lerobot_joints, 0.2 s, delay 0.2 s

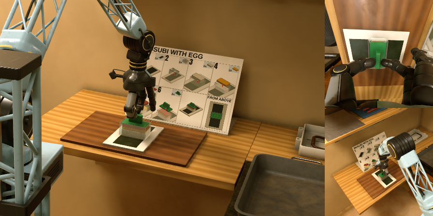R joints 6 35 -15 105 15 39 -22, 698 -197 97, 6 0 -100, 99 -15 6, 13, tips 0 -21 158, 30 95 176, 0 15 160, -30 95 177. Torso joints 506. Base. Camera -1051 -559 812, 92 14 -36, 18 -98 7
{"j1.pos": 5.7, "j2.pos": 35.3, "j3.pos": -15.4, "j4.pos": 104.6, "j5.pos": 15.4, "j6.pos": 38.9, "j7.pos": -21.5, "grip.pos": 8, "thumb_x.pos": 0.0, "thumb_y.pos": -20.7, "thumb_z.pos": 157.7, "index_x.pos": 30.3, "index_y.pos": 94.7, "index_z.pos": 176.3, "middle_x.pos": 0.0, "middle_y.pos": 15.2, "middle_z.pos": 160.1, "ring_x.pos": -30.3, "ring_y.pos": 95.0, "ring_z.pos": 176.5, "t1.pos": 506.1, "forward.pos": 0.0, "left.pos": 0.0, "turn_left.pos": 0.0}

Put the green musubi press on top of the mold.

{"j1.pos": 4.2, "j2.pos": 29.3, "j3.pos": -17.0, "j4.pos": 105.0, "j5.pos": 12.9, "j6.pos": 44.4, "j7.pos": -19.6, "grip.pos": 29, "thumb_x.pos": 0.0, "thumb_y.pos": -36.9, "thumb_z.pos": 159.7, "index_x.pos": 30.3, "index_y.pos": 121.2, "index_z.pos": 160.1, "middle_x.pos": 0.0, "middle_y.pos": 33.1, "middle_z.pos": 160.6, "ring_x.pos": -30.3, "ring_y.pos": 121.9, "ring_z.pos": 159.5, "t1.pos": 506.2, "forward.pos": 0.0, "left.pos": 0.0, "turn_left.pos": 0.0}
